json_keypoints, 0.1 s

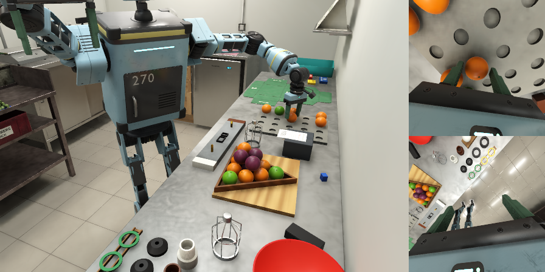R 529 -372 517, 9 0 -100, 0 -100 0, 110. L 329 635 49, -1 -1 -100, -12 -99 1, 60. Base. Camera 1134 -448 608, -73 49 -47, 56 83 0
{"right": {"points": [518.4, -372.7, 636.3, 529.1, -307.4, 516.9, 529.2, -437.4, 516.6]}, "left": {"points": [330.6, 635.8, 168.9, 324.7, 595.3, 49.2, 334.2, 674.9, 48.6]}, "base": [0.0, 0.0, 0.000]}

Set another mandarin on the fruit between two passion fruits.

{"right": {"points": [518.4, -372.8, 636.4, 529.1, -307.5, 517.0, 529.2, -437.5, 516.7]}, "left": {"points": [330.0, 634.7, 155.9, 324.8, 596.7, 35.9, 334.0, 673.3, 36.0]}, "base": [0.2, 0.0, 0.000]}
